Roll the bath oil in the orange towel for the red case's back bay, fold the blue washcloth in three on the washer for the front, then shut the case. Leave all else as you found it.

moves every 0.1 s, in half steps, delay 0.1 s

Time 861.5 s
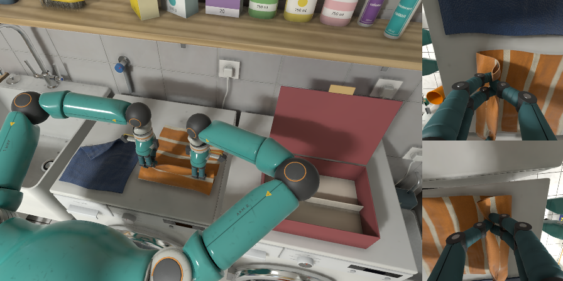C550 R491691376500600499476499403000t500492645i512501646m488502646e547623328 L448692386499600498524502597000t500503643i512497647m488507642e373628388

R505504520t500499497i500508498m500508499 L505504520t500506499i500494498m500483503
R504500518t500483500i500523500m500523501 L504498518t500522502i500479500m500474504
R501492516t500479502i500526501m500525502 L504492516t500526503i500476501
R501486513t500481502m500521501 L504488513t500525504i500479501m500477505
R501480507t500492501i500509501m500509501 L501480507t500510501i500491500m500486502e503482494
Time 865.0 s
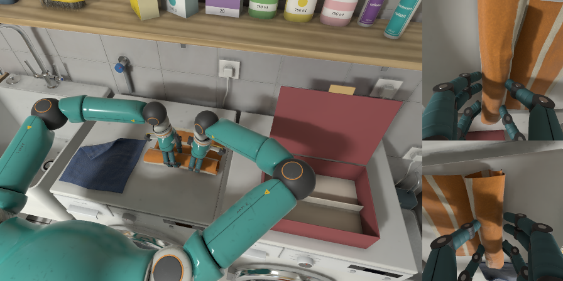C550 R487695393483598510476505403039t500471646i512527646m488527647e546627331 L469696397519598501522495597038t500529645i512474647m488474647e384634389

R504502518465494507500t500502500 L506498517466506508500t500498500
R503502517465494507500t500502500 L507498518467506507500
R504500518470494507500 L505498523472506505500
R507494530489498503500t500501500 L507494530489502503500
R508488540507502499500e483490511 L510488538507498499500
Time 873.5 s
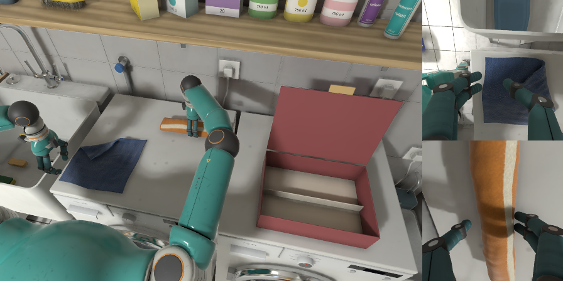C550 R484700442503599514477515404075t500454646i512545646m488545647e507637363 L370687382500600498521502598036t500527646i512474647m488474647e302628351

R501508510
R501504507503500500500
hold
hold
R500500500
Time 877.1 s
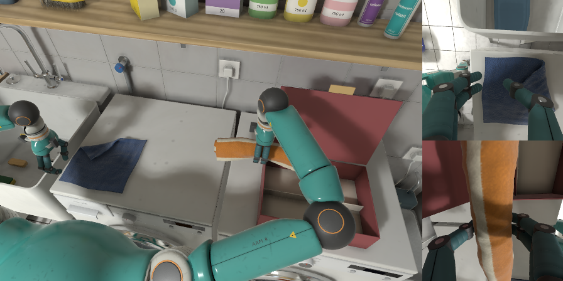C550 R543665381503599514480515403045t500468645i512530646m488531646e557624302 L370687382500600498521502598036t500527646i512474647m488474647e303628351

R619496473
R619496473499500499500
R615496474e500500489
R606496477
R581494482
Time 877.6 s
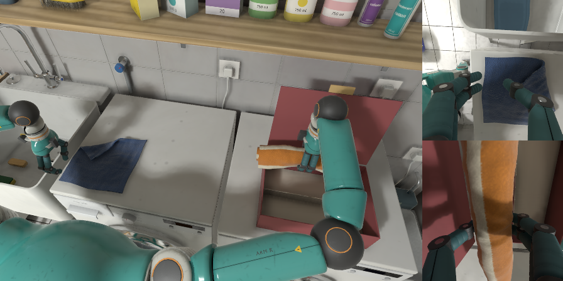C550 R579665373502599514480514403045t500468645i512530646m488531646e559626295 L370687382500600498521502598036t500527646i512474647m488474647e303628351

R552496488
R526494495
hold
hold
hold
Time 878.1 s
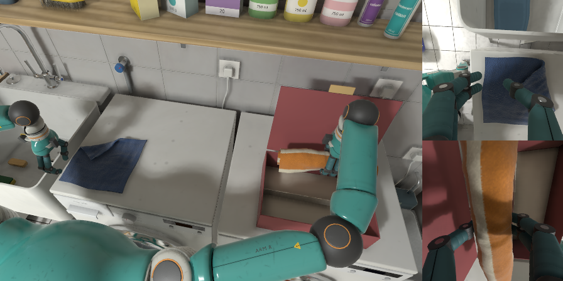C550 R589665371503599514480514403045t500468645i512530646m488531646e559627296 L370687382500600498521502598036t500527646i512474647m488474647e303628351

hold
hold
hold
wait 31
R500512500
R499532501
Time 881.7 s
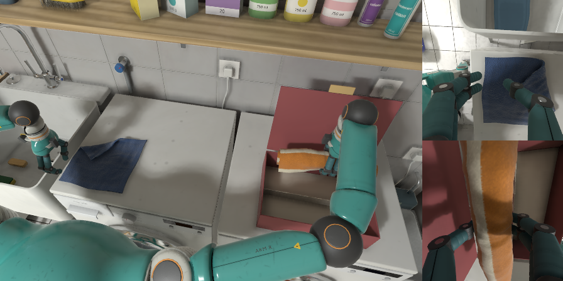C550 R589665371503599514480514403045t500468645i512530646m488531646e559627296 L370687382500600498521502598036t500527646i512474647m488474647e303628351

R499552501
R497564503
R497572503
R499572504
R499566504
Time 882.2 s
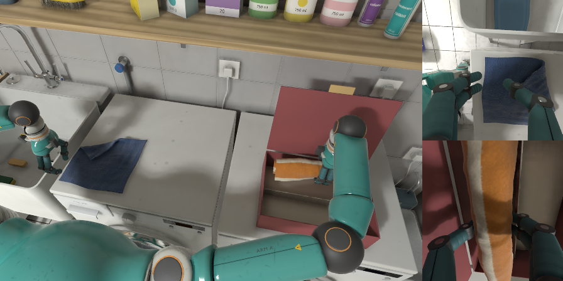C550 R589681372503599514480514403045t500468645i512530646m488531646e560630294 L370687382500600498521502598036t500527646i512474647m488474647e303628351

R499558504
R497546503
R499538501
R499530501
R500526500
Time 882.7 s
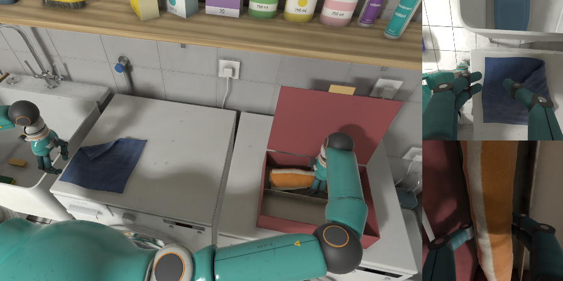C550 R588697373503599514480514403045t500468645i512530646m488531646e561632295 L370687382500600498521502598036t500527646i512474647m488474647e303628351

R500512500
hold
R499494501
hold
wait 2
R500500500t500532488i500475492m500475492
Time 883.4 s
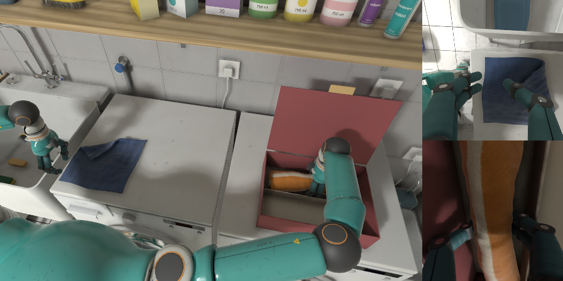C550 R589701373503599514480514403045t500468645i512530646m488531646e561633296 L370687382500600498521502598036t500527646i512474647m488474647e303628351

Rt500518495i500487497m500486497
Rt500501500i500500499m500499500
Rt500495500i500505500m500504500
Rt500495501i500505500m500504500
Rt500495501m500504500
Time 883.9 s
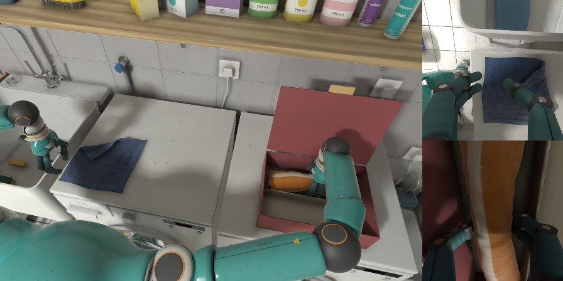C550 R589701374503599514480514403051t500466645i512533646m488533647e561633296 L370687382500600498521502598036t500527646i512474647m488474647e303628351

Ri500504501
hold
R499498499m500503500
R499496499t500499499i500504500
R499490499
R500482497m500504500
R500472497
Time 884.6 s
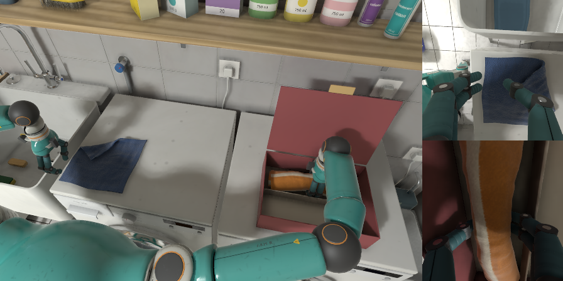C550 R588700373503599514480514403055t500463646i512535647m488535647e561633296 L370687382500600498521502598036t500527646i512474647m488474647e303628351

R500460494m500501500
R499454490t500501500i500499500m500499500
R497456486i500498500m500498500
R490446476
R479426464i500498500
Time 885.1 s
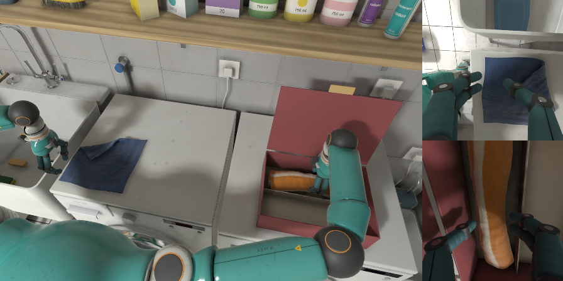C550 R588690371503599514480514403058t500462645i512537647m488537647e561632292 L370687382500600498521502598036t500527646i512474647m488474647e303628351

R451424467499500501500
R413446479
R386472492496500501500
R376490502
R371498506496500501500
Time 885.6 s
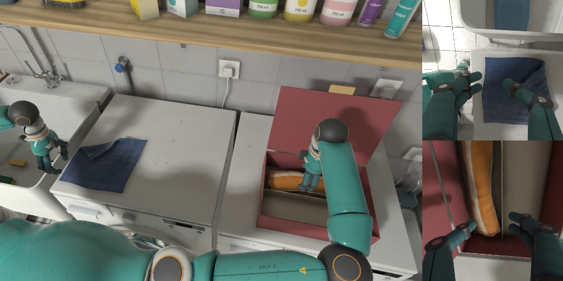C550 R570674365503599513480513403056t500463645i512536647m488536647e561631284 L370687382500600498521502598036t500527646i512474647m488474647e303628351

R370500507
R370502507497500503500e493482532
R373502507496500504500
R367500507
R368502506496500501500
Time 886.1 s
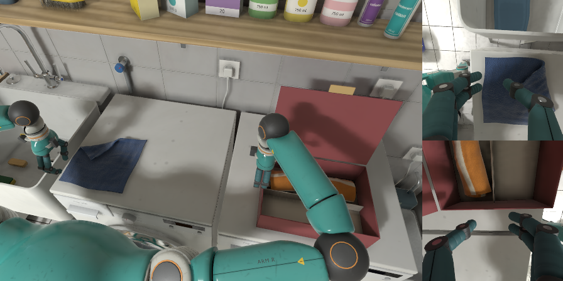C550 R536674366502599510480510403056t500463645i512536647m488536647e560627291 L370686382500600498521502598036t500527646i512474647m488474647e303628351

R371504506496500501500
R373506507496502501500
R373510507497502503500e460466584
R375514507497500503500e451464584
R374516506497500503500e440468590
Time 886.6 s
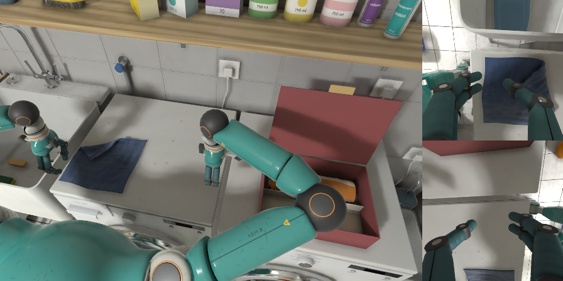C550 R500675368502600507479507402056t500463645i512536647m488536647e553619312 L370687382500600498521502598036t500527646i512474647m488474647e303628351

R374516506497500503500e430472591
R374516506497500503500e420476590
R374516506497500503500e410480585
R375516507496500501500e402484580
R375516507496500501500e398490573
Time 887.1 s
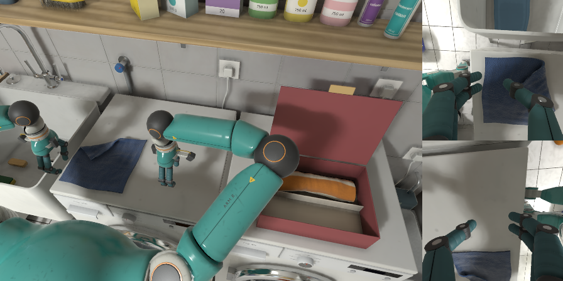C550 R465680370501600504479504402056t500463645i512536647m488536647e532611337 L370687382500600498521502598036t500527646i512474647m488474647e303628351

R374516506497500503500e392496564
R374518506497502503500e389502556
R378516507497500503500e391508546
R385516506497500503500e394510534
R405514503
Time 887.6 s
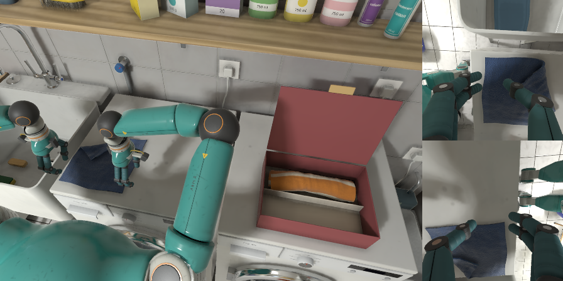C550 R431684372501600500478500402056t500463645i512536647m488536647e502610354 L370687382500600498521502598036t500527646i512474647m488474647e303628351

R433510504
R462504501
R486502500
hold
hold
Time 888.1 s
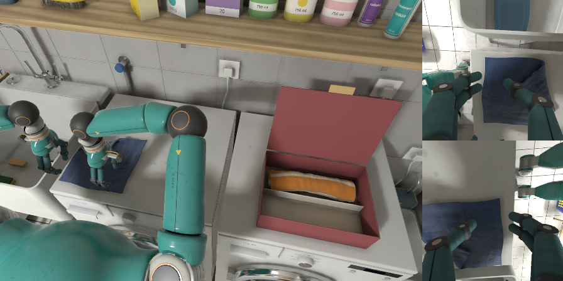C550 R415687372500600499478499402056t500463645i512536647m488536647e486612358 L370687382500600498521502598036t500527646i512474647m488474647e303628351

hold
hold
R500504503t500505500i500495500m500495500 L508506511504490501500
R500510503 L518512524508480500500
R500514503t500505500i500495500m500495500 L527516536511476500500e521490527
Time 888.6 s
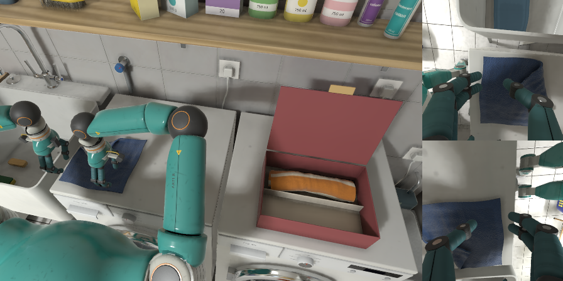C550 R415687373500600499478499402052t500465645i512534647m488534647e487612358 L371687384499600501516499599036t500527646i512474647m488474647e303628352

R499516504t500505500i500495500m500495500 L529516541514472500500e527492533
R499516504t500505500i500495500m500495500 L532516541516470502500
R499518504t500503499i500497499m500497499 L532520541516468502500
R497524506t500513496i500489497m500489497 L531520543514468500500
R497532506501500499500t500505499i500495499m500496499 L529522538514470500500
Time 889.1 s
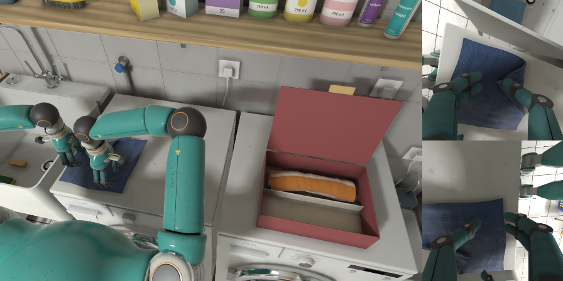C550 R415692374500600499478499402038t500472645i512527646m488527646e486615359 L380692395497599513488487598036t500527646i512474647m488474647e310627361

R497542506t500512497i500490498m500490498 L522528531511478500500
R499550504503500500500t500495503i500504502m500504502 L515536521508486500500
R500546503t500494502 L508538511506492500500
R501536501 L503532503
R500520500i500503500 L499518499
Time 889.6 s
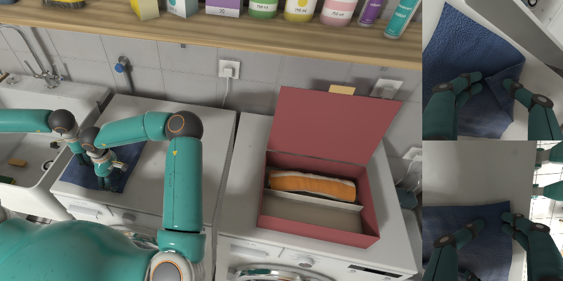C550 R414704375500600500478500402032t500475645i512524647m488524646e484620362 L384701402494598520473479594036t500527646i512474647m488474647e317630369

Ri500503500 L499506501
Rt500497501i500504501m500503501 L496502516
L490500530
Rt500496501i500505501m500504501 L488500537
L487500541e504494501
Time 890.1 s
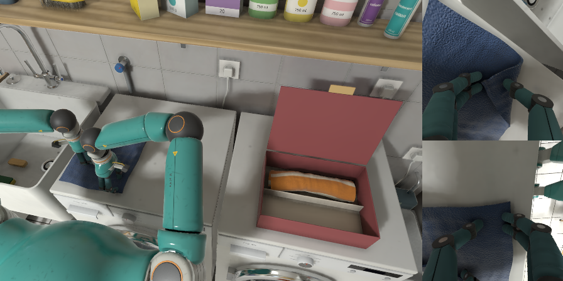C550 R414704375500600501478501402032t500475645i512524646m488524646e484621362 L383702405494598520473479594036t500527646i512474647m488474647e317631370

Rt500495502i500506502m500505502 L487500544e506494503
L490498544e504500504
Rt500494502i500506502 L488502542
Rm500505501 L488500542
Ri500507502m500506501 L487500544
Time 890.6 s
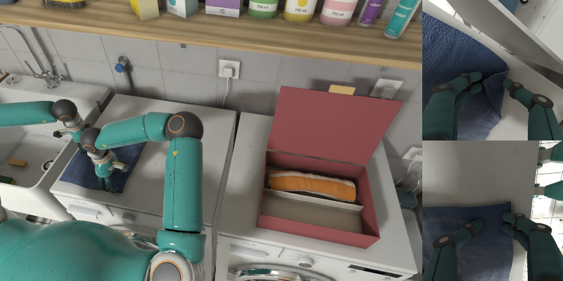C550 R414704375500600501478501402033t500475645i512525646m488525646e484621362 L380703417494598520473479594036t500527646i512474647m488474647e318631371

Rt500493501 L487500544
L485500545
Ri500508502 L485500548
Rt500492502m500506502 L484500552
L484500555
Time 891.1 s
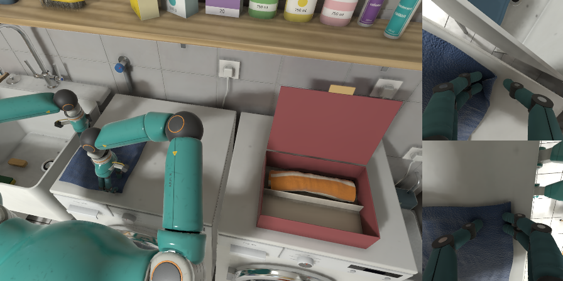C550 R414704375500600501478501402034t500474645i512525646m488525646e484621362 L376702429494598520473479594036t500527646i512474647m488474647e320632373

Ri500509502m500507502 L485500556
L484496555
R500508500t500492502 L485476551
R499502499m500507502 L487452538500500500500
R500494497i500509502 L492442500497506500500
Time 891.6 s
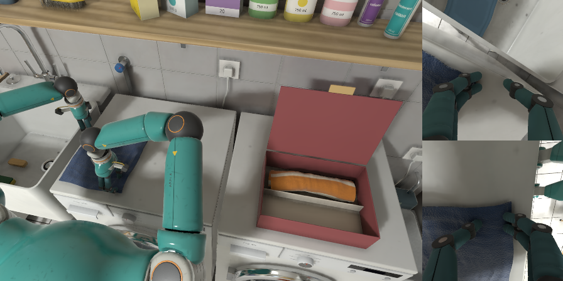C550 R414703375500600501478501402038t500472646i512527647m488526647e484621362 L372699444494598520473479594036t500527646i512474647m488474647e325634377

R500484497i500507502 L493446456494514500500e478470474
R500474497t500498500i500504501 L495462415492522500500
R500470497t500508497i500494498m500494498 L498484390489524500500
R500468497t500519495i500485496m500485496 L500494380486526500500
R501464496497500500500t500528490i500477493m500478493 L501496378486526500500
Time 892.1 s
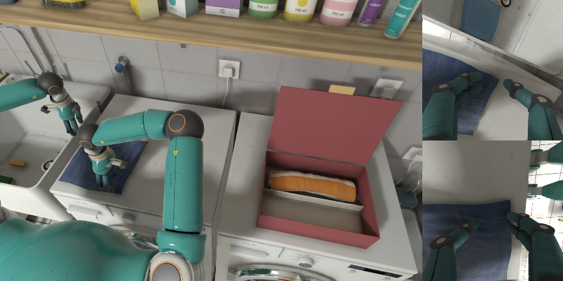C550 R414698375500600501478501402042t500470646i512531647m488529647e484618361 L371689425497599514489486598036t500527646i512474647m488474647e318629369

R503462494t500499501i500499500m500501500 L501496378486526500500
R501466493 L500496377486526500500
R501470493m500511503 L498494381486526500500
R501476496499500501500i500504501 L500496391487524498500
R501484496 L501498415490518498500
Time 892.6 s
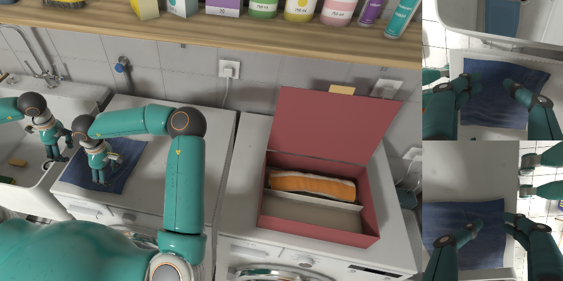C550 R415689373500600499478499402035t500474646i512526647m488526646e486614359 L370687393499600503514497599036t500527646i512474647m488474647e306628356

R500490497 L501498443492512500500
R500494500499500499500 L500500472494506500500
hold
hold
hold
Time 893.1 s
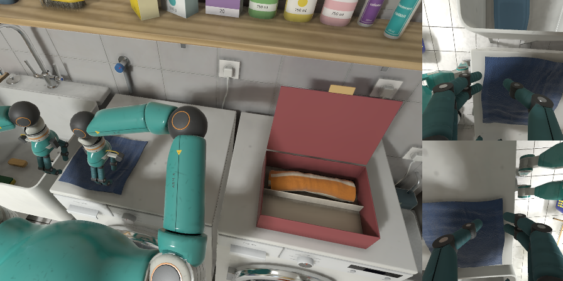C550 R415687373500600498478498402036t500473646i512526647m488526646e487613358 L370687382499600499521502598036t500527646i512474647m488474647e303628351

hold
hold
hold
R500502500
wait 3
R499510499 L500510500
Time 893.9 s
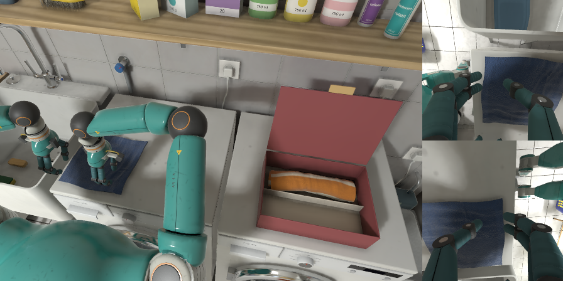C550 R415687373500600498478498402036t500473646i512526647m488526646e486613358 L370687382499600498521502598036t500527646i512474647m488474647e303628352

R499522496 L500522500500502500500
R497536494500502500500 L501538499
R497546494 L500550497500502500500e503500503
R499546496500502500500 L500550497e501504504
R499540499 L500542500e503506506
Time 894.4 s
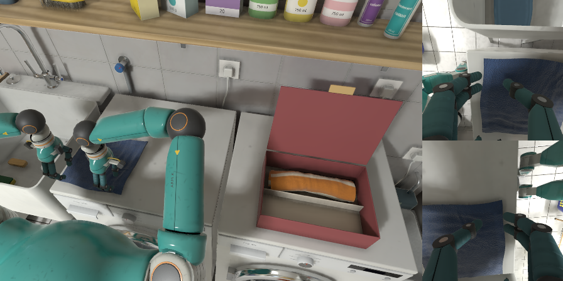C550 R414695371500600498477498403036t500473646i512526647m488526646e485616360 L371696382499600498523502597036t500527646i512474647m488474647e303629352

R499534499 L500536500
R500528497 L500528500
R500522500 L500522500
R500520500 L500518500
R501512501 L500512500
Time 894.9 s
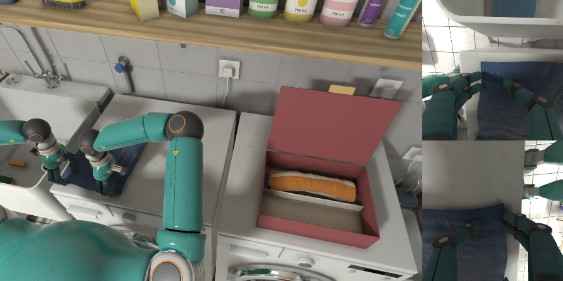C550 R414703371500600498477498403036t500473646i512526647m488526646e484620362 L371704382499600498523502597036t500527646i512474647m488474647e303631354

hold
Rt500498500
hold
Rt500503500i500496500m500496500 Lt500496500i500504500m500504500
R501506501i500495500m500495500 L500504503t500495500i500505500m500505500
R501506504t500504501i500495500 L500506506i500505500m500505500
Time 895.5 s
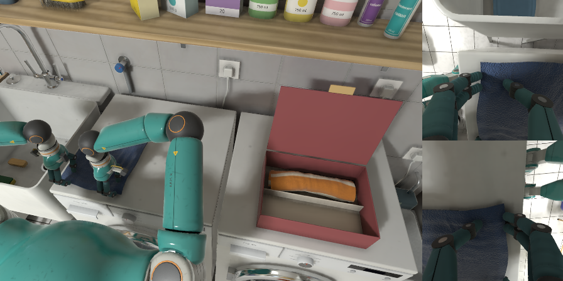C550 R414704371500600499477499403033t500474645i512525647m488525646e484621362 L371705382500600499523501597033t500526645i512475647m488475647e303631354

R503506506t500504500i500495500m500495500 L500506506t500495500i500505500m500505500
R503506506t500504500i500495500m500496500 L500506506t500496500i500505500m500505500
R503506506t500504500i500495500m500495500 L500506506t500496500i500505500m500505500
R503506506i500495500m500495500 L501504504t500496500i500505500m500505500
R503506506t500503501i500495500 L501504504t500496501i500505500m500505500
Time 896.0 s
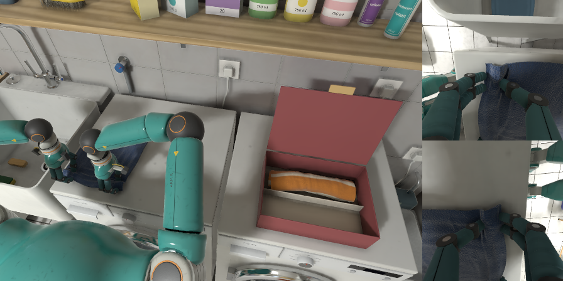C550 R415704373500600499477499403020t500480645i512517647m488518646e484621362 L371705383500600499523501597020t500519645i512482647m488482646e304631355

R503506506t500503501i500495500m500495500 L500506506i500505500m500505500
R503506506t500503501i500495500e499496499 L500506506t500496501i500505500m500505500
R503506506t500504501i500494500m500495501e499496499 L500506506t500496500i500505500m500505500
R501508507t500504500i500494499m500495500e501504501 L500506506t500496500i500505500m500505500
R501508507t500504501i500494500m500495500 L500506506t500496500i500505500m500505500
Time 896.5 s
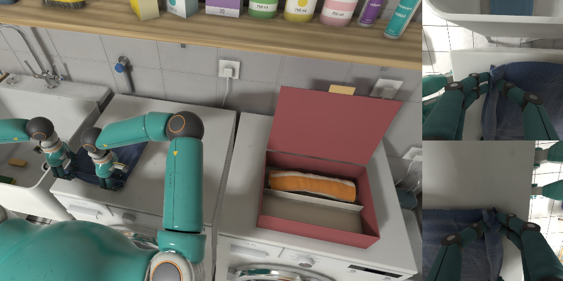C550 R415704375500600499477499403009t500486645i512511647m488513647e484620362 L372705385500600499523501597007t500513645i512489647m488489647e305631356

R501508504t500504500i500494499m500494499 L500506506t500496501i500506500m500505500
R503506503t500504501i500494500m500494500 Li500506500m500505500
R501508501t500499500i500493499m500493499 Lt500496500i500507499m500506499
R501508501i500493499m500493499 Lt500501500i500508499m500507499
Rt500506498i500493497m500493497 Lm500507499
Rt500520491i500484492m500485492 Lt500493497i500508496m500507497
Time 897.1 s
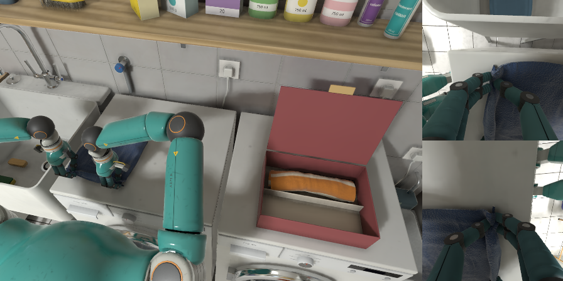C550 R415704375500600499477499403003t500488645i512506648m488508648e484621362 L372704386500600499523501597000t500510646i512493649m488494648e305631356

Rt500530483i500476486m500476487 L500508503t500479490i500517491m500515492
Rt500533479i500474484m500474485 Lt500469482i500525485m500523486
Lt500467479i500527483m500525484
R501506499 L499504499
R503496500t500531480 L499494501m500525485
R501484501 L499484501
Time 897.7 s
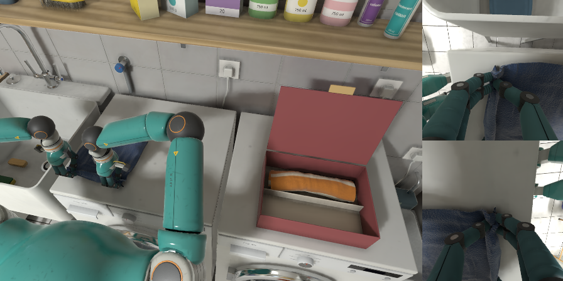C550 R415704376500600499477499403000t500490645i512505647m488508647e484621362 L372705386500600499523501597000t500508645i512495647m488496647e305631356

R501486501 L499484501
Lt500470480
hold
hold
R503486506 L501488507
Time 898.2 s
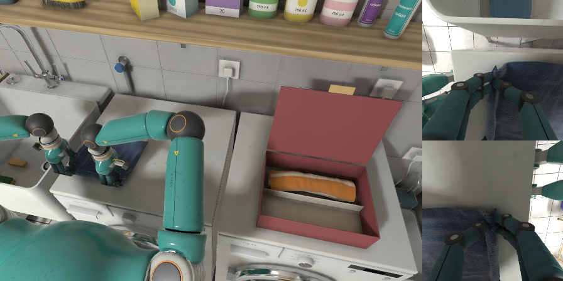C550 R415702376500600498477498403000t500490645i512505647m488508647e485620362 L372702386500600498523502597000t500508645i512495647m488496647e305631356

R504472513 L504474513
R507468524 L505468523
R508472534 L507472533
R510486541 L510484541
R511500545 L510498544
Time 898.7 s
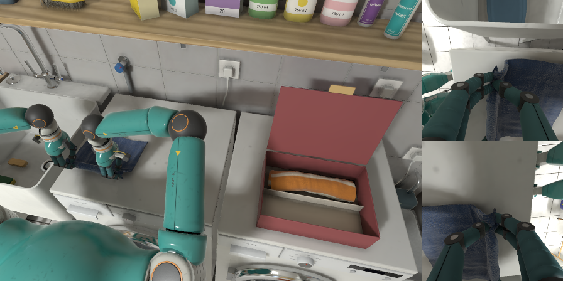C550 R416695381500600498477498403000t500490645i512505647m488508647e486619361 L373696391500600498523502597000t500508645i512495647m488496647e307629358

R510508541 L508508540
R507510533 L507512533
R506508517 L503508517
R503504506 L500504506
hold
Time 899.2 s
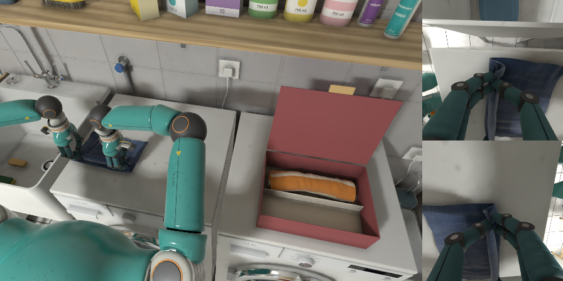C550 R419696390500600498477498403000t500490645i512505647m488508647e486622362 L375697400499600498523502597000t500508645i512495647m488496647e311630363

hold
R501502501i500475485m500475486 L500502503i500526484m500524485
R501504507t500521488i500485491m500485491 L501504507t500481488i500516490m500514491
R504508516t500500498i500505498m500504498 L503506514t500502497i500495497m500494498
R507510524t500484501i500519500m500517500 L504508524t500518501i500481499m500480500
